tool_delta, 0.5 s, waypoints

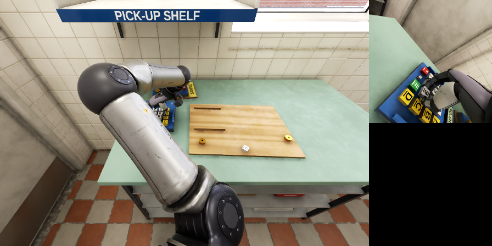R -110 410 460, 0 100 0, -100 0 5, 18, tips 13 24 103, 20 54 104, 4 55 104, -9 36 47. Base. Head -67 45. Camera 458, 0 70 71, 100 0 0

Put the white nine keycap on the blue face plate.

R499501486500500500516t500493501i500508501m501506501r500498508 B500500500
